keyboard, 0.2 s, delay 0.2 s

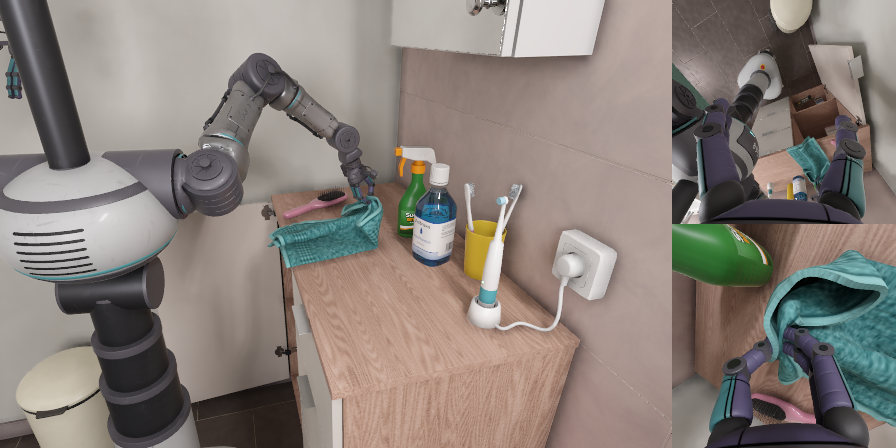R 73 378 924, 35 93 13, -66 34 -67, 1, tips 0 -10 97, 8 3 97, -8 1 98. L -576 102 827, 0 100 0, 25 0 97, 83, tips 0 50 96, 8 -49 97, -8 -49 97. Camera 1290, 0 43 90, 100 1 0

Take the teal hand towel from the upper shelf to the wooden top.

R> d9 f18 s14 e1 x1
